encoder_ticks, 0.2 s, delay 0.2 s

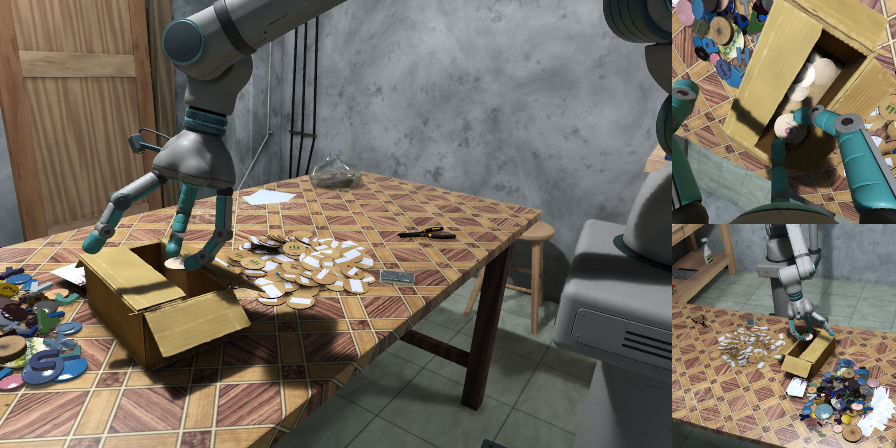R joints -27 39 15 67 14 51 125, 658 307 120, 7 25 -97, -27 -93 -26, 102, tips 0 -122 167, 30 8 178, -29 6 177. Camera 136 779 412, 46 -83 -33, -86 -50 7
1743,2486,2213,2807,2207,2625,3472,102,0,-122,167,30,8,178,-29,6,177

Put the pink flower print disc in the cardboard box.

1737,2521,2217,2784,2225,2601,3463,87,0,-123,166,9,5,168,-7,4,168
